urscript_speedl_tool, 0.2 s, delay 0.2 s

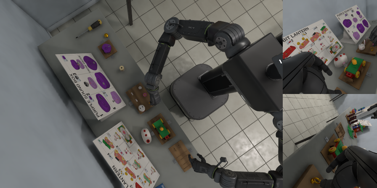R 78 1226 63, -30 93 -21, 56 -1 -83, 8, tips 12 25 105, 13 54 106, 5 36 63, -8 34 56, -18 33 50. L 290 1089 -240, -10 91 40, 99 9 6, 21, tips 13 -16 105, 13 -63 106, 5 -36 62, -9 -34 55, -18 -33 50. Base. Camera 2058, 1 100 9, 100 -1 0

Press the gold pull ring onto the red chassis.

speedl(in_tool([0.000, 0.000, 0.000, 0.00, 0.00, 0.00]), a=5) # right
rq_move(230) # right
set_thumb([0.000, 0.000, 0.000]) # right
set_index([0.000, 0.000, 0.000]) # right
set_middle([0.000, 0.000, 0.000]) # right
set_ring([0.000, 0.000, 0.000]) # right
set_little([0.000, 0.000, 0.000]) # right
speedl(in_tool([-0.093, 0.062, -0.009, 0.02, 0.47, -0.54]), a=5) # left
rq_move(188) # left
set_thumb([0.000, 0.000, 0.000]) # left
set_index([0.000, 0.000, 0.000]) # left
set_middle([0.000, 0.000, 0.000]) # left
set_ring([0.000, 0.000, 0.000]) # left
set_little([0.000, 0.000, 0.000]) # left
set_base([0.000, 0.000, 0.00])
